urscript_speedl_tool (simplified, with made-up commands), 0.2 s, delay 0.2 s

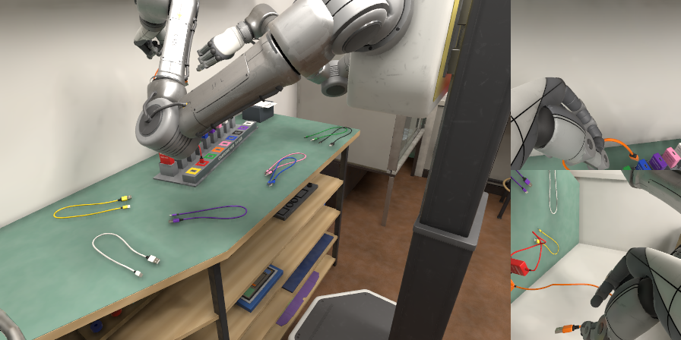R -170 201 1063, -75 53 39, -45 1 -89, 11, tips 15 32 134, 16 70 136, 7 46 80, -11 44 71. L -274 161 1028, 27 82 51, 89 -1 -45, 0, tips 19 -46 123, 20 -57 124, 7 -48 68, -11 -47 60. Base. Camera 1373, -2 48 88, 100 4 0

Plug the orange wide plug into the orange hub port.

right: speedl(in_tool([-0.008, -0.008, 0.043, -0.32, 0.01, -0.60]), a=5)
right: rq_move(230)
right: set_thumb([0.000, 0.000, 0.000])
right: set_index([0.000, 0.000, 0.000])
right: set_middle([0.000, 0.000, 0.000])
right: set_ring([0.000, 0.000, 0.000])
left: speedl(in_tool([0.000, 0.000, 0.000, 0.00, 0.00, 0.00]), a=5)
left: rq_move(255)
left: set_thumb([0.000, 0.000, 0.000])
left: set_index([0.000, 0.000, 0.000])
left: set_middle([0.000, 0.000, 0.000])
left: set_ring([0.000, 0.000, 0.000])
set_base([0.000, 0.000, 0.00])
